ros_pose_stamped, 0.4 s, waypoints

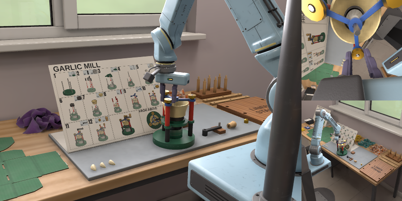R 461 99 945, 0 0 -100, -81 -59 0, 27. Base. Camera -413 693 1252, 81 -50 -29, -52 -85 1
pose: {position: {x: 0.4615, y: 0.0988, z: 0.9447}, orientation: {x: -0.891, y: 0.454, z: -0.002, w: 0.001}}
gripper: {position: 0.0267}
base: {forward: 0.0000, left: 0.0000, turn_left: 0.000}

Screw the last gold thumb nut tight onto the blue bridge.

pose: {position: {x: 0.4626, y: 0.0900, z: 0.9437}, orientation: {x: -0.698, y: 0.717, z: -0.001, w: -0.001}}
gripper: {position: 0.0184}
base: {forward: 0.0000, left: 0.0002, turn_left: 0.000}
